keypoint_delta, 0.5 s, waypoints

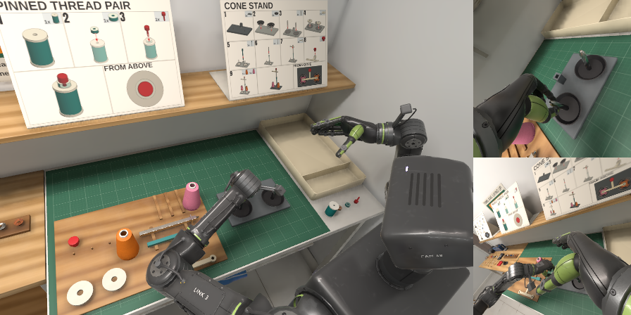R 328 499 609, -82 42 -38, -42 0 91, 96, tips 15 -12 123, 21 106 124, 4 106 125, -13 107 122, -28 104 102. L 130 788 603, -2 100 1, -9 1 -100, 2, tips 15 -34 124, 16 -58 126, 7 -45 69, -10 -42 62, -22 -41 56. Base. Camera 1681, 10 70 71, 99 -14 0

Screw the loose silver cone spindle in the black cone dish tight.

R500500500500500500500500500t500500500i500500500m500500500r500500500l500500500 L500500500500501504499501495t497486497i505514496m500500499r500500500l500500500 B500500500
